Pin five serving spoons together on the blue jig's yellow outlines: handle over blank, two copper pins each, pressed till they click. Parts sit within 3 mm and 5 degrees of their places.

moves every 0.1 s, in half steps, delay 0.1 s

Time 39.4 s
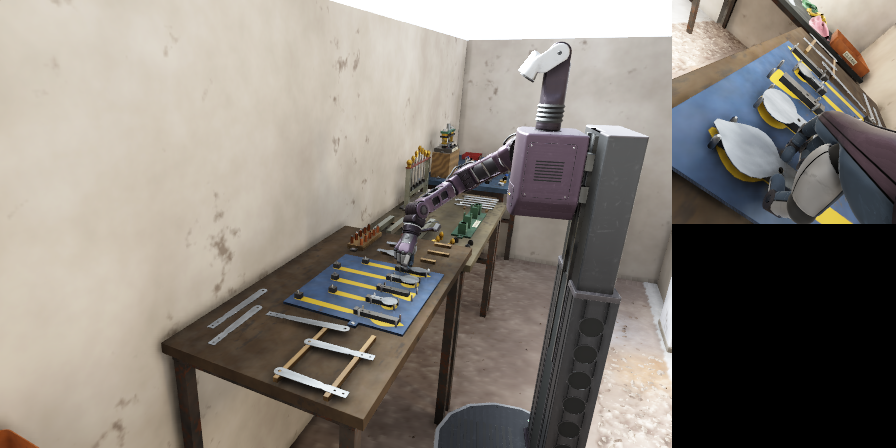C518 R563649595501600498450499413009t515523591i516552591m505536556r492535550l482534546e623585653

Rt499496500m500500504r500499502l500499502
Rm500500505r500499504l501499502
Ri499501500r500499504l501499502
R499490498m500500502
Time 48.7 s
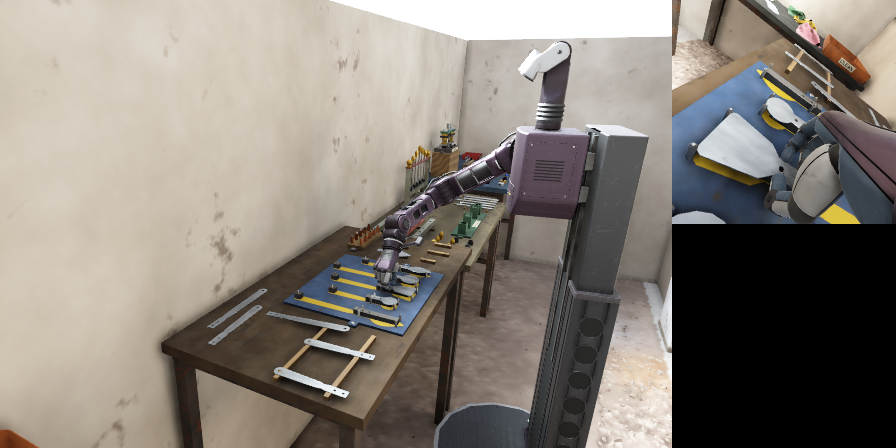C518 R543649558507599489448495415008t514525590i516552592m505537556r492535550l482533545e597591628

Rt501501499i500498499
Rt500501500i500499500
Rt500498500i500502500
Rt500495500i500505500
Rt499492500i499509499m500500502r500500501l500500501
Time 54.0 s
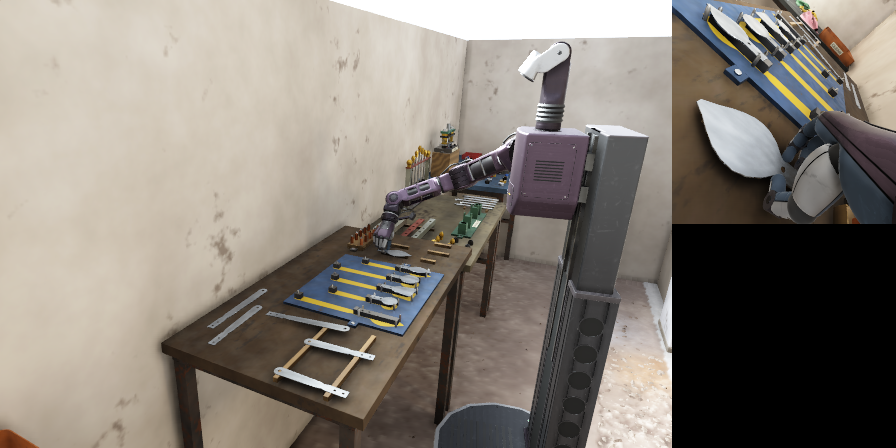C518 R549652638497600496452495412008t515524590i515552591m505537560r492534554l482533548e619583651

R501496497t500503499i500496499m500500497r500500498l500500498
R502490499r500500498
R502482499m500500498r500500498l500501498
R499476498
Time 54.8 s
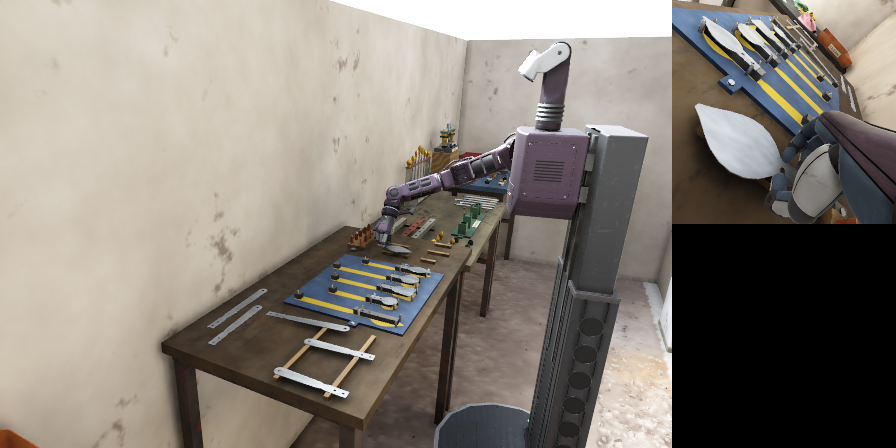C518 R549647638497600496452495412007t514525590i515552592m505537556r492534550l482534545e620581653

R501498497
hold
R500496496
R500484496
R498470490
R494454470
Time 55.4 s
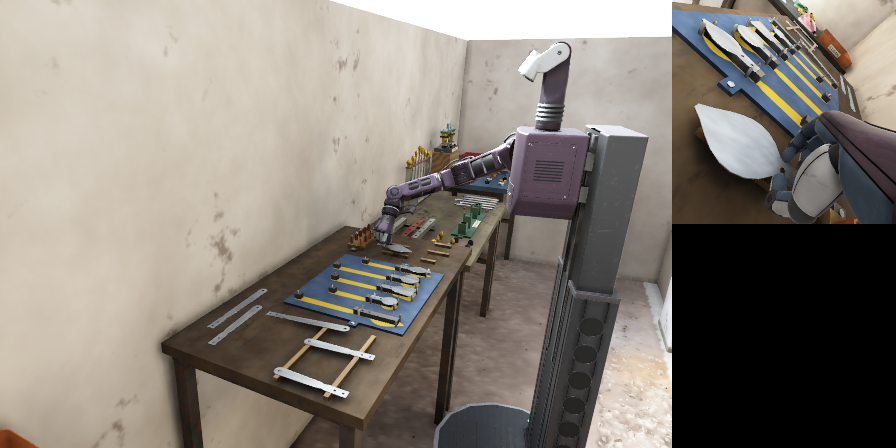C518 R549646638497600496452495412007t514525590i515552592m505537556r492535550l482534545e620580654

R488448446
R483458418499502498500e488482503
R478474396e473492492
R474488383498500496500e464502483
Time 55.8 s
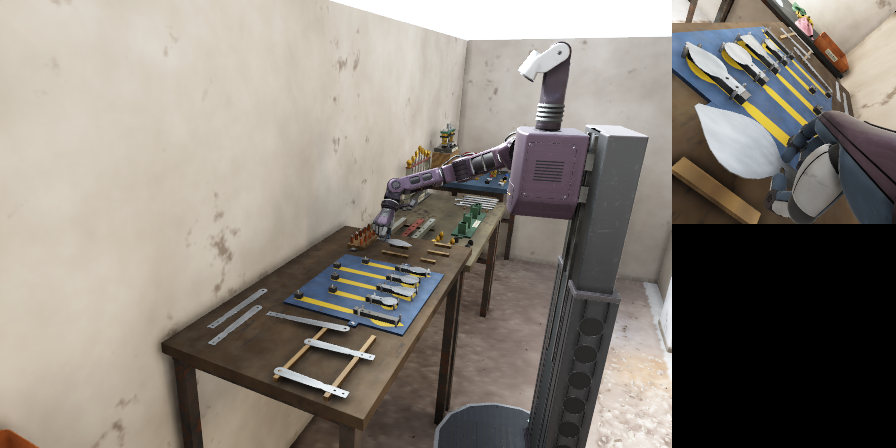C518 R547638629498600496452495412007t514525590i515552592m505537556r492535550l482534545e620577656

R473494381e457510475
R473498381e453512470
R473498381e450512465
R474498383e446512460
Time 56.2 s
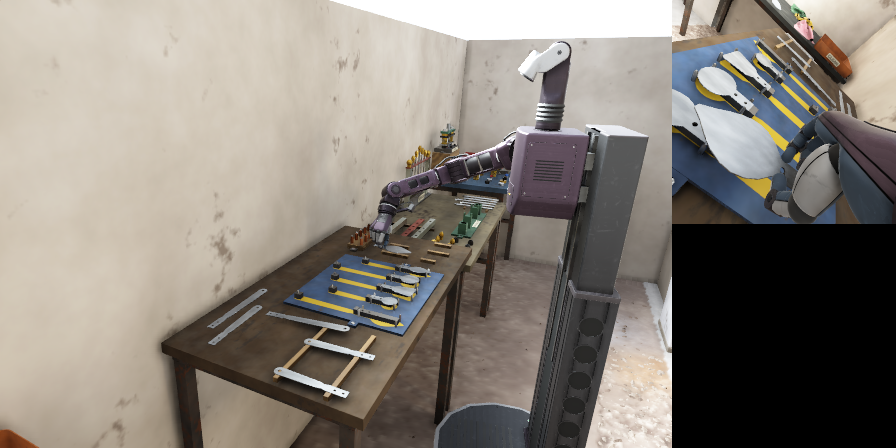C518 R542636606499600495452496412007t514525590i515552592m505537556r492535550l482534545e612578651

R473498381499500498500e443512453
R474498383e442512446
R474498383e442512440
R476500382e444510435
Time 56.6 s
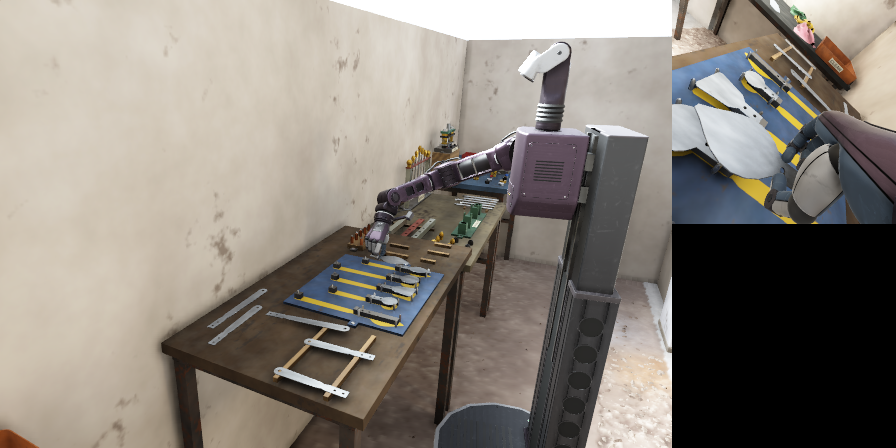C518 R537636583500600495452496412007t514525590i515552592m505537556r492535550l482534545e601580641

R476500382499500498500e443510427
R476498382e447508420
R474498383e450506417
R473498381e453504409
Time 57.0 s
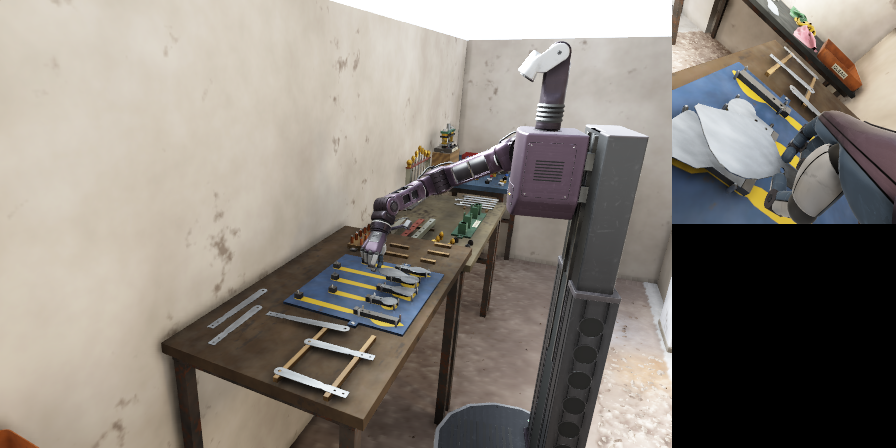C518 R532637561502600495452496412007t514525590i515552592m505537556r492535550l482534545e590582627

R474500383500502500500e457502403
R474498383
R476504386497500499500
R481522404
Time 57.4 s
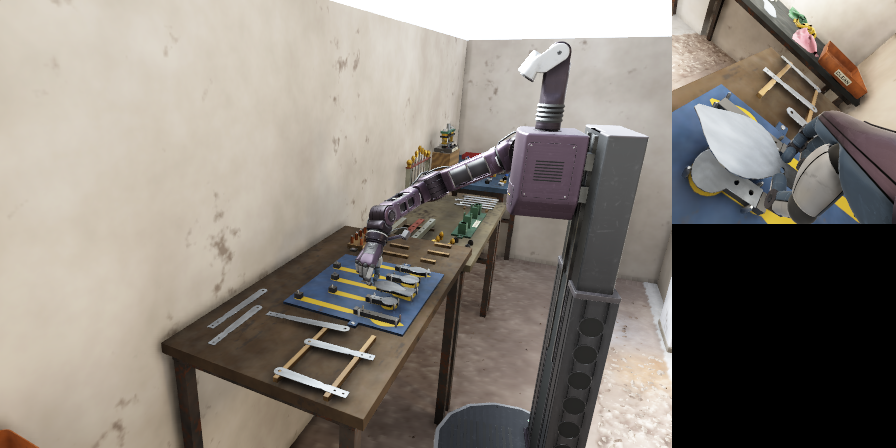C518 R527637538502600495451496413007t514525590i515552592m505537556r492535550l482534545e581583608

R485542428
R494548459t502503499l500500501
R497540484
R501524497
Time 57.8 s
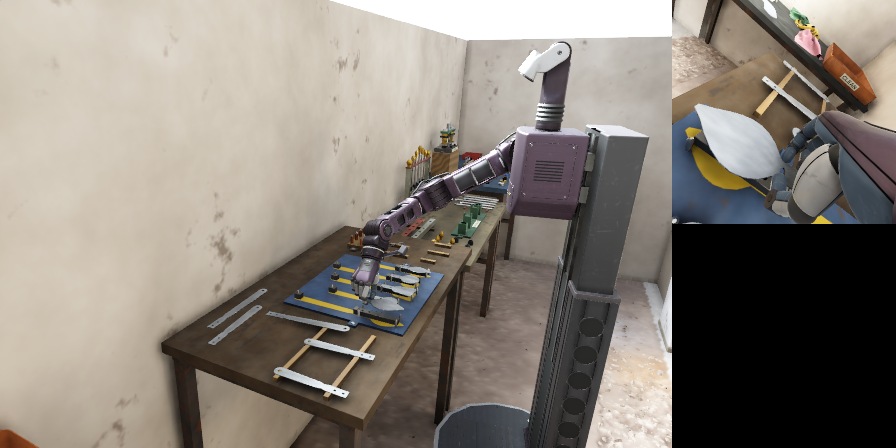C518 R524643522503600494452496413007t514525590i515552592m505537556r492535550l482534545e580585590

hold
hold
hold
R502500499503496501500
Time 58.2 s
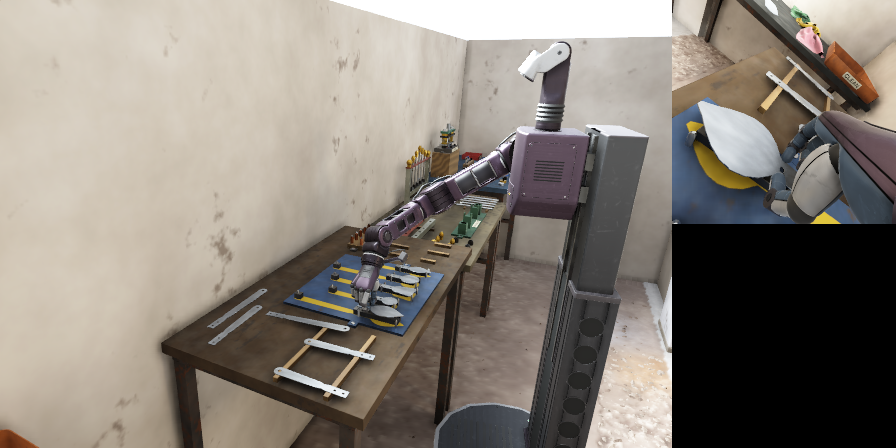C518 R524646522503600493452496413007t515525590i515552592m505537556r492535550l482534546e581587588

R501502497503494501500
R501504497503494501500
R501506497502496499500
hold
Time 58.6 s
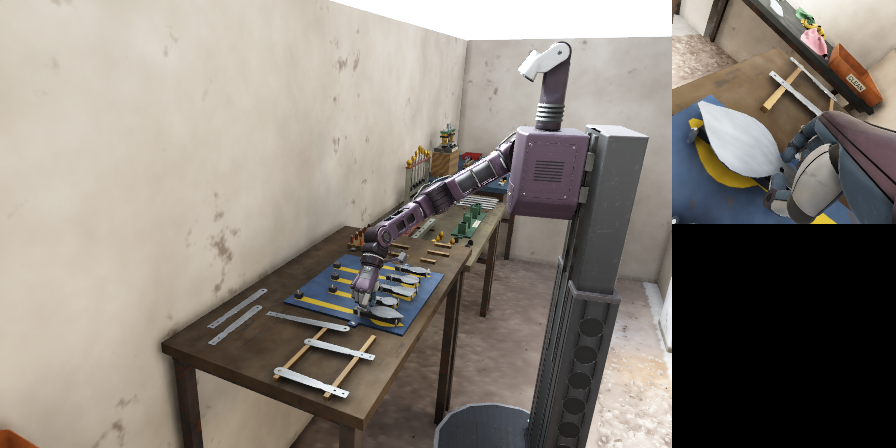C518 R524647522502600495455497411007t515525590i515552592m505537556r492535550l482534546e580586587

R500504500
R502506499
R502506499
R502506499
